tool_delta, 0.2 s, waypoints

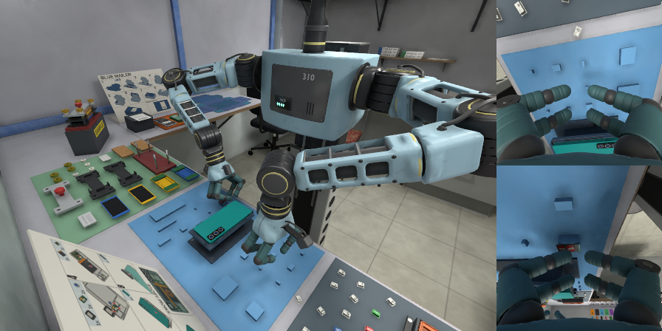R -55 485 580, 32 89 -33, 70 1 71, 14, tips 19 -16 110, 19 14 109, -19 14 109, -19 -14 109. L 56 440 340, 1 100 1, -79 1 -61, 19, tips 19 18 110, 19 -18 109, -19 -18 109, -19 18 109. Base. Camera 506, 0 52 86, 100 0 0

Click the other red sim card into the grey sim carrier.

R498497501509512503499t500501499i500500500m500500500r500500500 L500500500500500500501t500500500i500500500m500500500r500500500 B500500500
